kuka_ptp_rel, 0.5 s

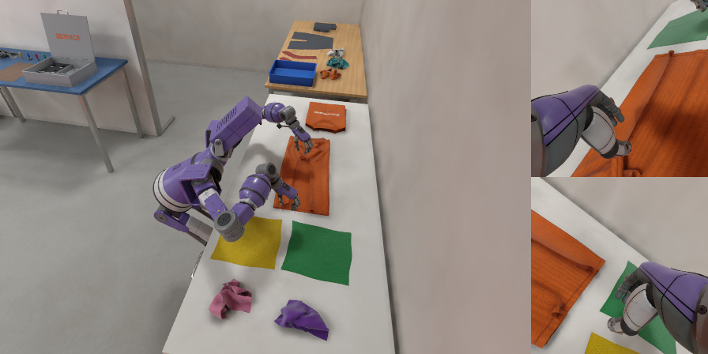R joints 141 59 -78 130 -106 92 -108, 490 -172 913, 0 0 -100, 100 -4 0, 35, tips 15 22 124, 21 72 125, 4 72 125, -12 73 122. L joints 124 73 -62 115 89 -71 11, 532 252 923, 10 -1 -99, -85 52 -9, 35, tips 15 -22 124, 21 -71 126, 4 -72 125, -13 -72 122. Torso joints 222. Base. Camera 514 -1187 1956, -10 75 -66, 99 14 2

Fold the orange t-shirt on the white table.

R: PTP_REL {A1 -1.58, A2 -0.48, A3 1.14, A4 3.02, A5 1.06, A6 -4.44, A7 -4.79}
L: PTP_REL {A1 0.73, A2 -18.33, A3 -1.35, A4 -9.21, A5 -2.37, A6 -2.69, A7 -2.48}
